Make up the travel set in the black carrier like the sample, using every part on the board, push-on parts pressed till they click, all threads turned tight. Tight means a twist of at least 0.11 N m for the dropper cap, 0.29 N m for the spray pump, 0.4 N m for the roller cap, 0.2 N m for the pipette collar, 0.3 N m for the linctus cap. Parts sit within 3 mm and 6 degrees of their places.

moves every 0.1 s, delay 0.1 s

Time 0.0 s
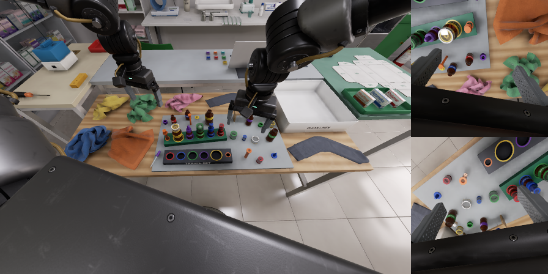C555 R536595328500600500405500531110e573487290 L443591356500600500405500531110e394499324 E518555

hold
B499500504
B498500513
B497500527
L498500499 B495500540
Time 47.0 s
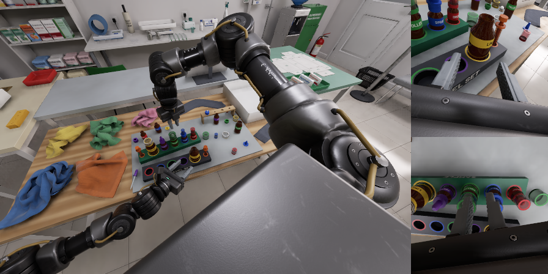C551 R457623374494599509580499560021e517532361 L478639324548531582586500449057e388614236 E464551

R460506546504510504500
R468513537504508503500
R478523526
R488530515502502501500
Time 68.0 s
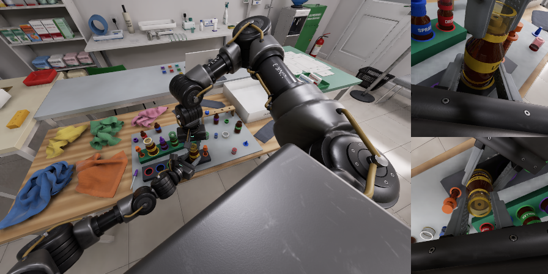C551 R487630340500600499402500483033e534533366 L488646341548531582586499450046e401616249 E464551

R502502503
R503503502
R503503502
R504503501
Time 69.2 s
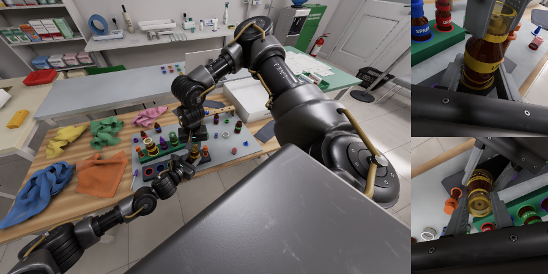C551 R488630339499600500401499483033e535533366 L488646341548531582586501449046e402616249 E464551

R501503496
R500503496
R499503497
R499503497
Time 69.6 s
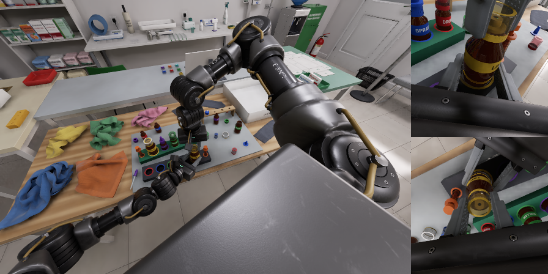C551 R487630339500600501401500483033e534533366 L488646341549530582586500449046e402617248 E464551

R498503497
R497503497
R496503498
R496503498
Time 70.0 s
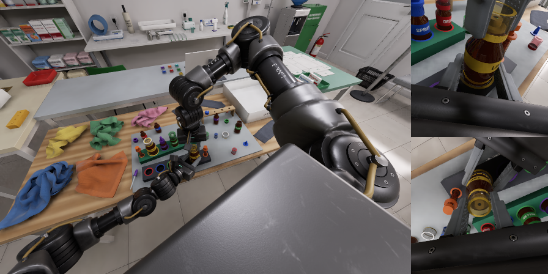C551 R487630339500600501401501483033e532533366 L488646341549530582586500449046e401617248 E464551

R496503499
R495503500
R495503501
R496503501
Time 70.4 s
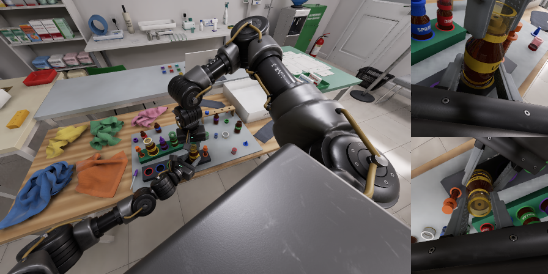C551 R486630339501600500401501483033e532533366 L487646341548531582586499449046e401617248 E464551

R497502501
R497502502
R497502503
R498503503
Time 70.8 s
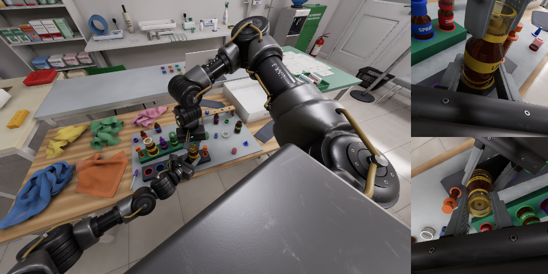C551 R486630340501600499402501483033e533533366 L487645341548531582586499450046e401616248 E464551

R499503503
R500502503
R501502504
R501503504
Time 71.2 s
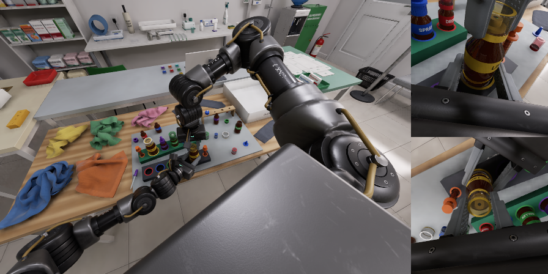C551 R487630340500600499402500483033e534534367 L488646342548532582586499450046e401616249 E464551

R502503504
R503503503
R504503503
R504503503
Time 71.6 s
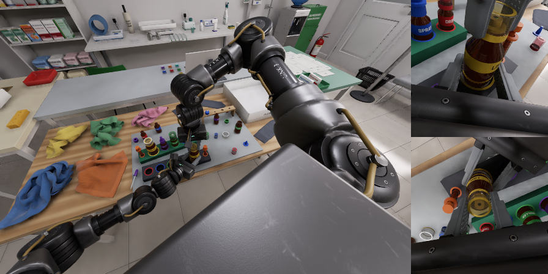C551 R487630340499600499402499483033e535534367 L488646342548532582586500450046e402616249 E464551

R504503502
R505503501
R505503501
R505503500
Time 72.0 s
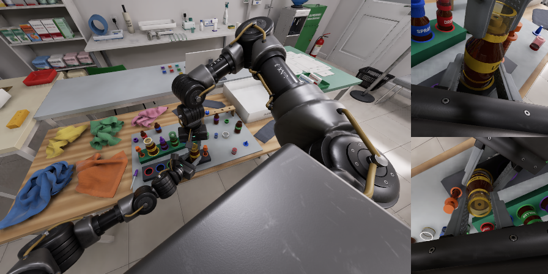C551 R488630340499600499402499483033e536534367 L488646342548532582586501449046e402616249 E464551

hold
R504503499
R504503498
R503503497
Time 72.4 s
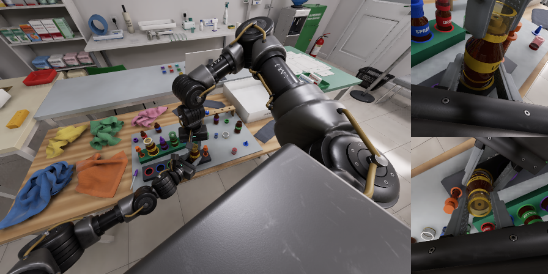C551 R488630340499600500401499483033e536534367 L489646341548531582586501449046e402616249 E464551

hold
R502504497
R501503497
R500503496
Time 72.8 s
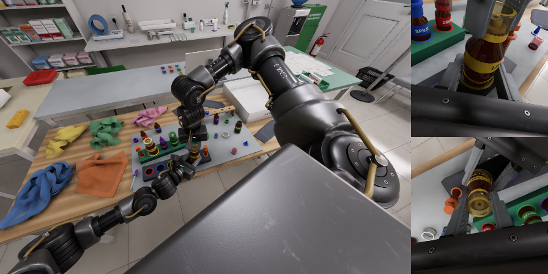C551 R488630339499600501401499483033e535534367 L488646341548531582586501449046e402616249 E464551

hold
R499503497
R498503497
R498503498
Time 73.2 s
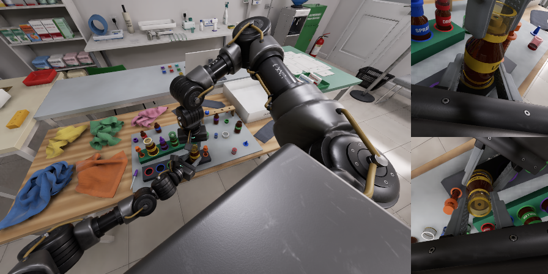C551 R487630339500600501401500483033e534534366 L488646341549530582586500449046e401617248 E464551

R498503499
R497503499
R497503500
R498503501
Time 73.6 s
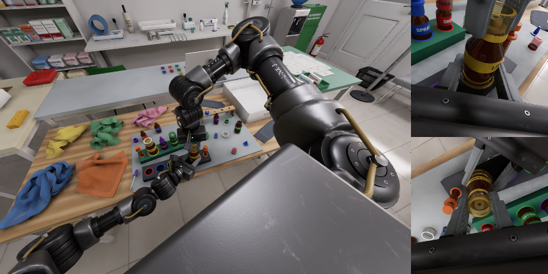C551 R487630339500600500401500483033e533534366 L488646341549530582586500449046e401617248 E464551

hold
R499503501
R499503501500502500500
hold
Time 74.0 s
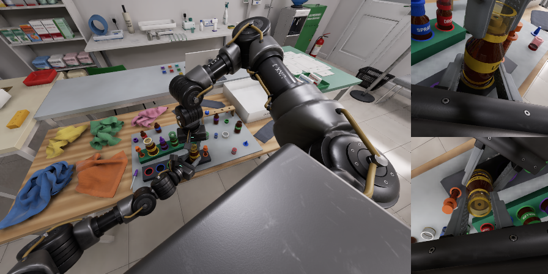C551 R487630340500600500401500484033e533534366 L488646341549531582586499449046e401616248 E464551

R500503502500500500500
R500503501500497501500
hold
hold
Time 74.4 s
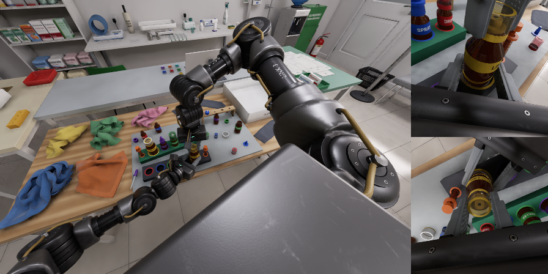C551 R487630340500600500402500482033e534534367 L488646341548531582586500449046e401616249 E464551

R500503501500502500500
R500503501500503500500
R500503500
R500503500500498500500
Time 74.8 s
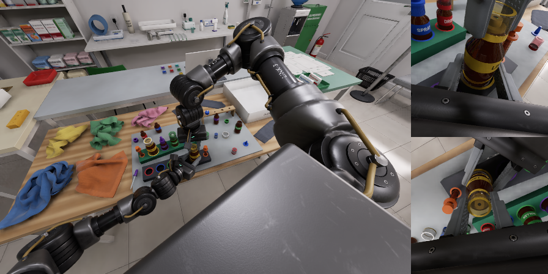C551 R487630340500600500401500484033e534534367 L488646341548531582586500449046e401616249 E464551

R500503501500496500500
R500503501500498500500
R500503500500502500500
R499503501500504500500
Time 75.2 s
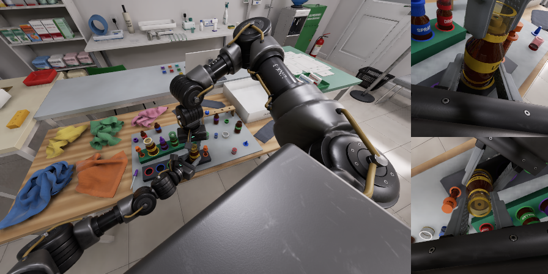C551 R487630340500600499402500481033e534534367 L488646341548531582586500449046e401616249 E464551

R500503501
R500503501500499500500
R500503501501496500500
R500503502
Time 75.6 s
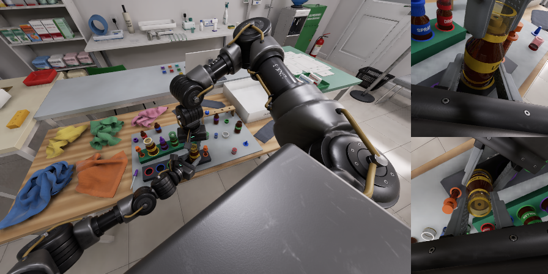C551 R487630340500600500402500482033e534534367 L488646341548531582586500449046e401616249 E464551

R500503502500501500500
R501503502500504500500
hold
R501503502501500500500
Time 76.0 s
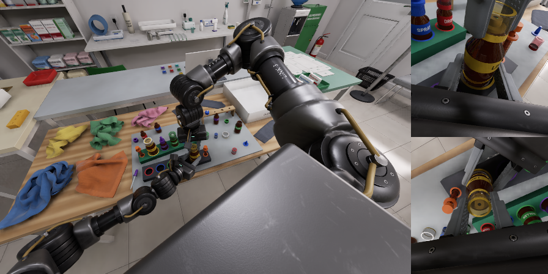C551 R487630340500600499401500484033e534534367 L488646341548532582586500449046e401616249 E464551

R502503501501497500500
hold
R501503500500500500500
R501503500500503499500
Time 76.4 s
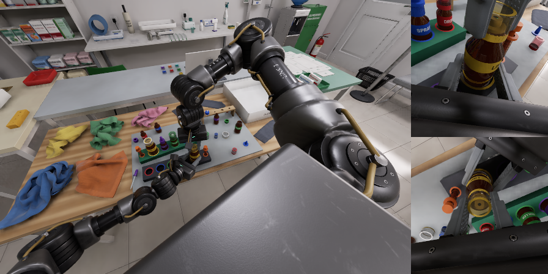C551 R487630340499600500402499482033e535534367 L488646341548531582586500449046e402616249 E464551

hold
R500503500
R500503499500497500500
hold
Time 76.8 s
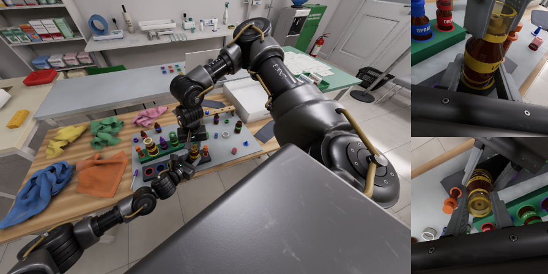C551 R487630340500600500401500483033e534534367 L488646341548531582586500449046e401616248 E464551

R499503500500499500500
R499503501500502500500
R499503501500503500500
hold
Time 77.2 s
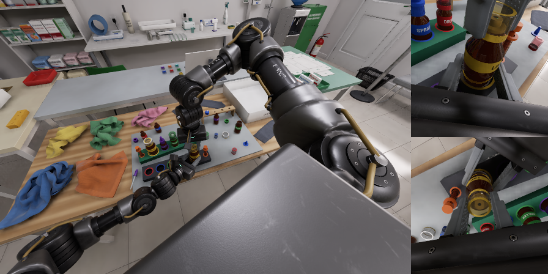C551 R487630340500600500401500484033e534534367 L488646341549531582586500449046e401616249 E464551

R499503501500498500500
R499503502500497500500
R500503503
R500503502500502500500
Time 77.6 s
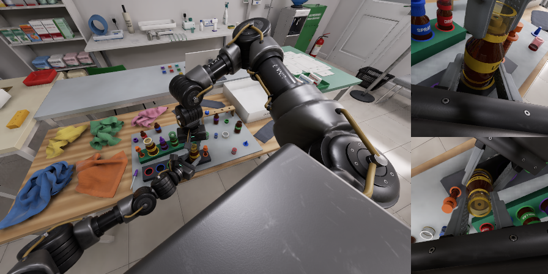C551 R487630340501600499402500481033e534534367 L488646341548531582586499449046e401616249 E464551

R501503502501504500500
R501503502501502500500
R502503502501499500500
R502503502501496500500
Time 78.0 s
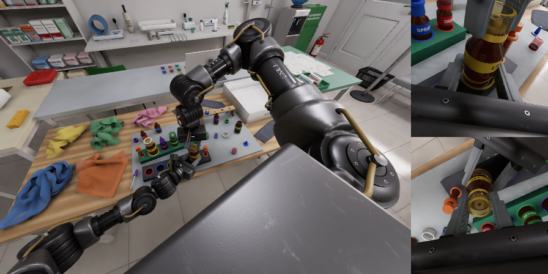C551 R487630340500600499401500484033e534534367 L488646341548532582586499449046e401616249 E464551

R503503501
R502503501500501500500
R502503500500504499500
hold
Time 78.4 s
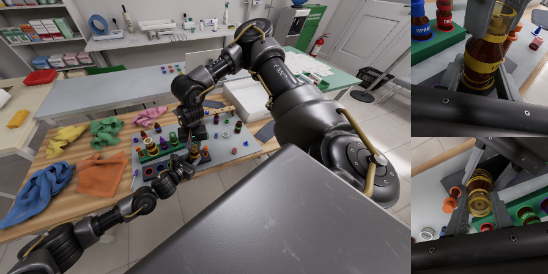C551 R487630340499600499401499484033e535534367 L488646341548532582586500449046e401616249 E464551

R502504499500500499500
R501503498500497499500
hold
hold
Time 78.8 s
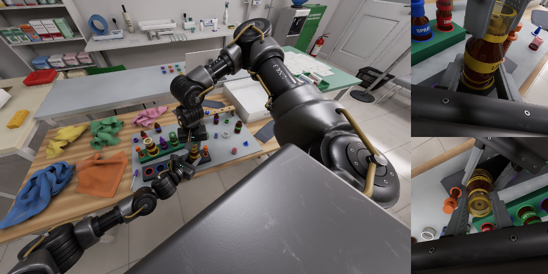C551 R487630339500600500402500482033e534534367 L488646341548531582586500449046e402616248 E464551

R500503498500502500500
R499503498500503500500
R499504499499501500500
R498503499499498500500
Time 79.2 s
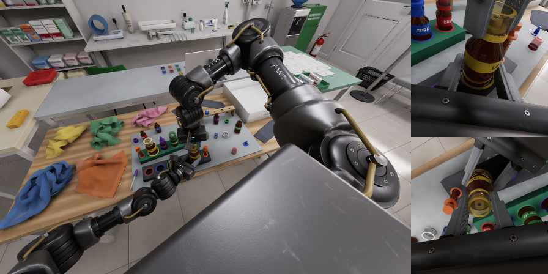C551 R487630339500600500401500484033e534535367 L488646341549531582586500449046e401616248 E464551

R498503499499497500500
R497503500
R497503500500502500500
R498503501500504500500
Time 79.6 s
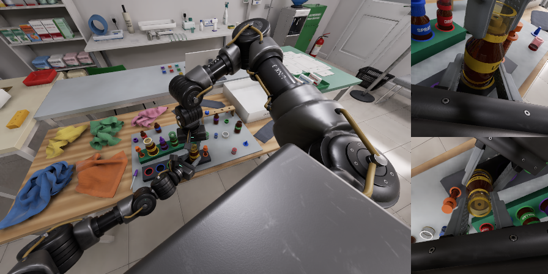C551 R487630339501600500402501483033e533534366 L488646341549531582586499449046e401616248 E464551

R498503501500502501500
R498503502500498501500
R498503502500496501500
R499503503
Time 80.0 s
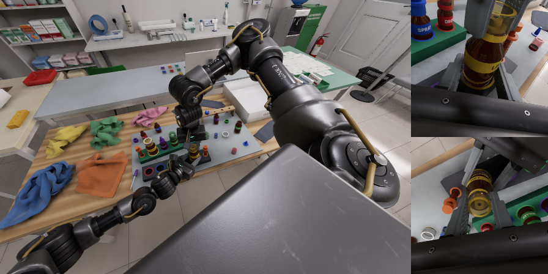C551 R486630340501600499402500482033e533535367 L488646341548531582586499450046e401616248 E464551

R500503503500501501500
R500503502501504500500
R501503503501503500500
R501503503501499500500
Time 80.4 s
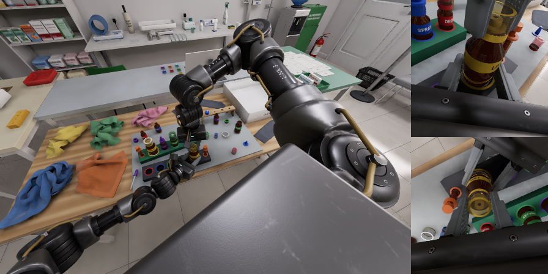C551 R487630340500600499401500484033e534535367 L488646341548532582586499449046e401616249 E464551

R502502503501497500500
R503503502501497500500
R503503502501500500500
R504503501501503499500
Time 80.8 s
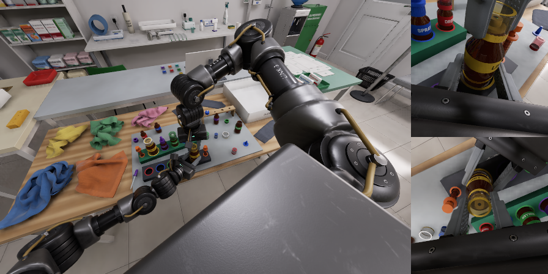C551 R487630340499600499402499482033e535535367 L488646342548532582586500449046e402616249 E464551

hold
hold
hold
R502503502500521499500
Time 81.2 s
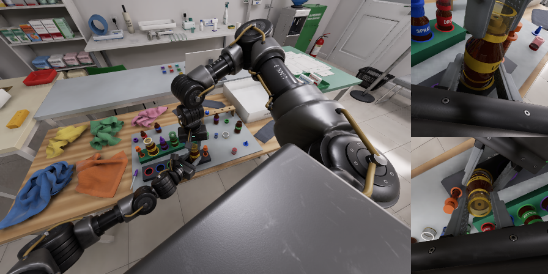C551 R487630340499600500401499484033e535535367 L488646341548532582586500449046e402616249 E464551

R503503502500543499500
R503503502500554499500
R503503501501556499500e500503501
R502503501501556499500
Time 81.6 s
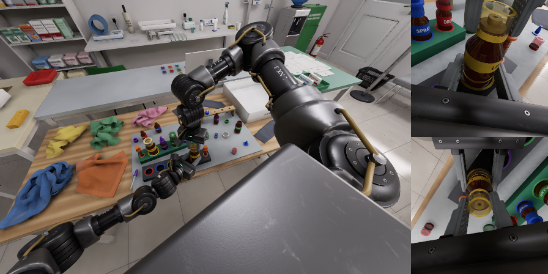C551 R487631340499600499412500548033e536536367 L488646341548532582586500449046e402616249 E464551

R502503502500556499500
R502503502500556499500
R502503502501556499500e499503500
R502503502501557499500
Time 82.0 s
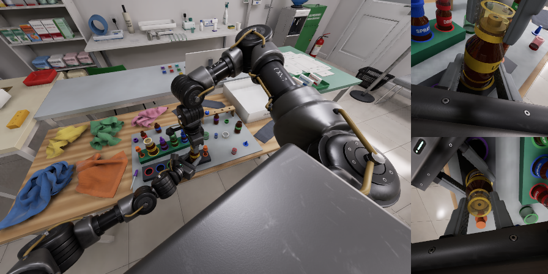C551 R487631340500600499471501596033e536538367 L488646341548532582586500449046e401616249 E464551

R502503502501557499500e501500501
R502503502501557500500e498494499
R502503502501557499500
R502503502501557499500e498497499
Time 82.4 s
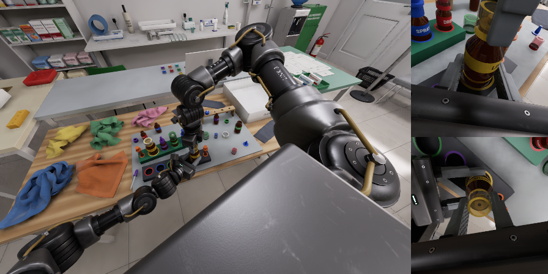C551 R487631340500600499548501588033e536537367 L488646342548532582586501449046e402616249 E464551

R502503502501556499500
R502503502501556499500
R502503502501556499500
R502503502501557499500
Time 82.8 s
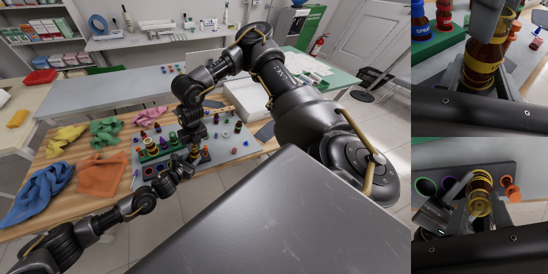C551 R487631340500600499596501528033e536537367 L488645341548532582586500449046e401616249 E464551

R502503502501556499500e499503500
R502503502501556499500
R502503502501557499500
R502503502501557499500e495497498
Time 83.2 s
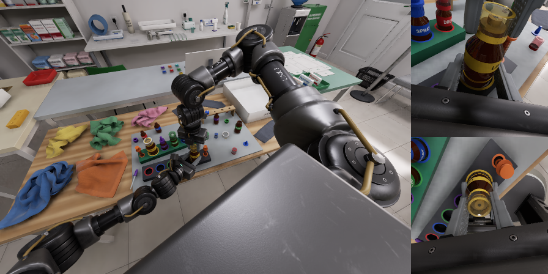C551 R487631340499600499592500461033e537538368 L488645341548531582586500449046e402616249 E464551

R503503502501555499500e496490498
R503503502501556498500
R502503502501556498500
R502503502501557498500e498504501
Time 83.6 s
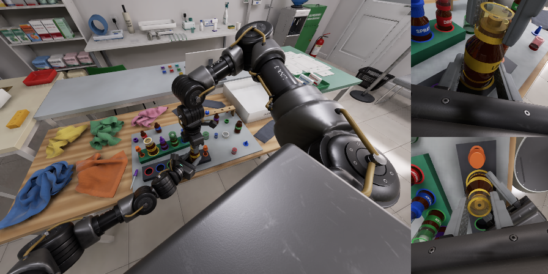C551 R487631340499600499528499404033e536536367 L488645341548531582586500449046e402616249 E464551

R503503502501556499500
R503503502501557499500
R503503502501552499510e499503500
R502503502500534498508
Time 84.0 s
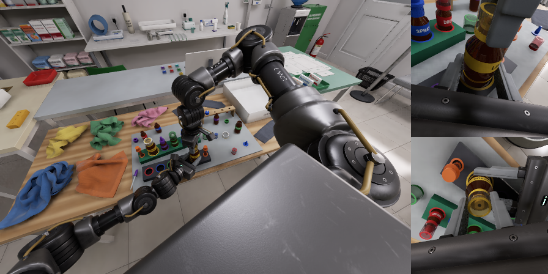C551 R487631340499600499454499411033e536538368 L488646341548532582586500449046e402616249 E464551

R502503502500515498500
hold
R500500499501497500500
R501500500501477500500
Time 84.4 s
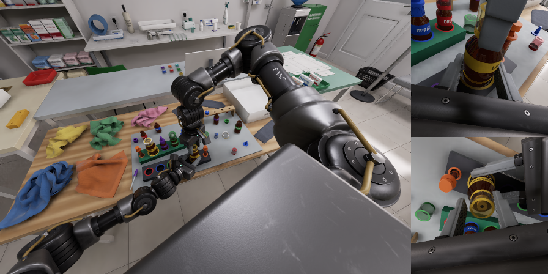C551 R488632340500600499443499418041e536538367 L488646341548531582586500449046e401616248 E464551

R501500500500457500500
R501500500500445500500e499494499
R501500500500444500500
R500499500500444500500
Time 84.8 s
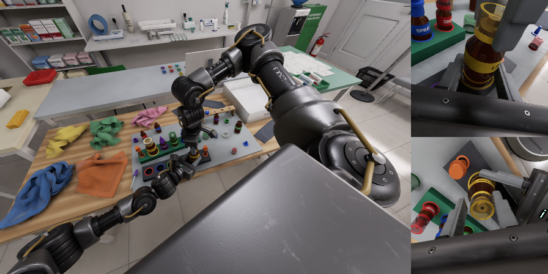C551 R488632340500600500499500400041e536537367 L488645341548531582586500449046e401616248 E464551

R499499500500444500500
R499500500500444500500
R500500500500443500500e498495499
R501500499500443500500
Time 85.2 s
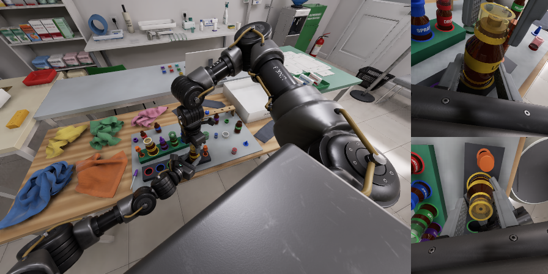C551 R488632340500600500578499437041e535536367 L488645341548531582586500449046e401616248 E464551

R500500499500444501500
R500500500500443500500
R500500500500443500500e498495499
R500500500500443500500
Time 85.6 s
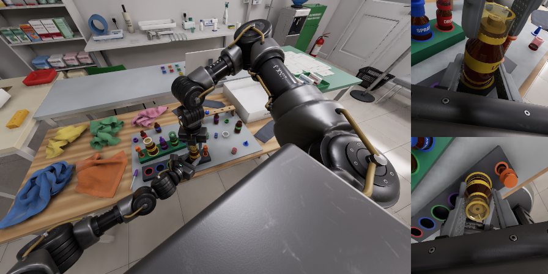C551 R488632340500600500599500512041e535534366 L488645341548531582586500449046e401616248 E464551

R500500499500443500500
R500500499500443500500e498495499
R501500500500443500500
R501500500500443500500
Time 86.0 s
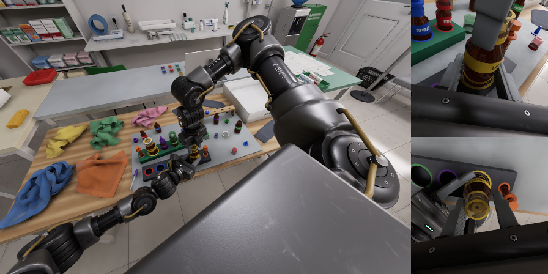C551 R488632340500600500560500580041e534533366 L488645341548531582586500449046e401616248 E464551

R501500500500444500500
R500500500500444500500e500496500
R500499500500443500500
R500499500500443500500
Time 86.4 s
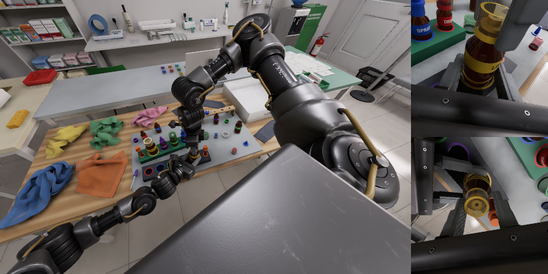C551 R488632340500600500484500599041e534532366 L488646341548531582586500449046e401616248 E464551

R500500500500447500500e499496499
R500500500500466500500
hold
hold
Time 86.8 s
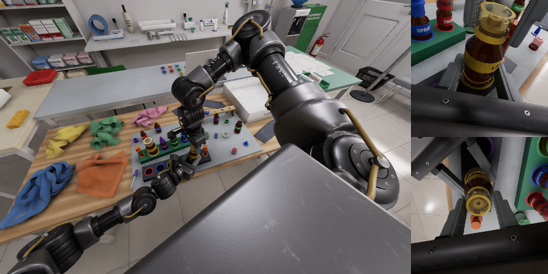C551 R488632340500600500438500579041e533531366 L488646341548531582586500449046e401616248 E464551

hold
R500500500500500500482
hold
hold
hold
